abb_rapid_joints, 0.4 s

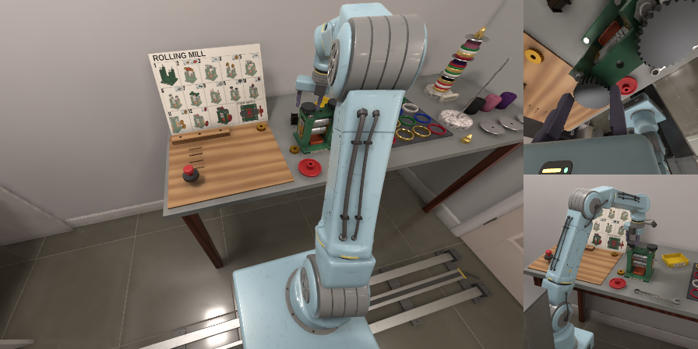R joints 12 24 -9 85 -20 84 165, 554 -164 177, 0 0 -100, -51 -86 0, 56. Torso joints 374. Base. Camera 14 166 556, 61 -16 -78, -25 -97 0
MoveAbsJ [12.3,24.4,-8.7,85.2,-20.4,83.8,165.2], vmax, fine, tool0;
g_MoveTo 56.2;
Set_torso [374.4];
Set_base [0.0,0.0,0.0];

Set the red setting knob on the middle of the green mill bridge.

MoveAbsJ [10.2,21.9,-8.4,83.9,-22.8,88.6,163.6], vmax, fine, tool0;
g_MoveTo 44.2;
